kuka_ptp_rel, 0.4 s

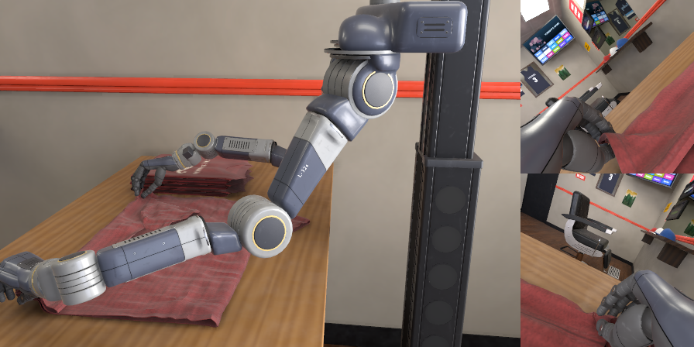R joints 25 31 -20 63 47 -37 -26, 681 -234 830, 38 29 -88, 91 3 41, 4, tips 15 39 123, 22 57 125, 3 59 126, -13 60 122, -30 63 110. L joints 34 45 -4 35 77 -57 -91, 679 373 829, 50 -25 -83, -74 37 -56, 2, tips 15 -43 124, 22 -61 126, 4 -59 125, -13 -60 122, -29 -62 111. Torso joints 580. Base. Camera 115 1152 1309, 15 -95 -28, -99 -15 0

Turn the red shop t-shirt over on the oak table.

R: PTP_REL {A1 -0.36, A2 0.83, A3 0.02, A4 -1.51, A5 0.71, A6 0.60, A7 -0.59}
R: GRIP(34.5)
R: SET_thumb({thumb_x 0.3, thumb_y -1.5, thumb_z 0.4})
R: SET_index({index_x -0.9, index_y 3.1, index_z -1.1})
R: SET_middle({middle_x 1.3, middle_y 1.5, middle_z -0.3})
R: SET_ring({ring_x 1.2, ring_y 1.9, ring_z -1.2})
R: SET_little({little_x 0.7, little_y 1.9, little_z -0.8})
L: PTP_REL {A1 0.19, A2 1.14, A3 0.30, A4 -2.01, A5 0.36, A6 -0.21, A7 -1.13}
L: GRIP(33.9)
L: SET_thumb({thumb_x -0.1, thumb_y 4.1, thumb_z -0.6})
L: SET_index({index_x 0.2, index_y -0.7, index_z -1.9})
L: SET_middle({middle_x 0.7, middle_y 0.7, middle_z -2.4})
L: SET_ring({ring_x 1.1, ring_y -1.6, ring_z 0.3})
L: SET_little({little_x 0.6, little_y 1.0, little_z -0.5})
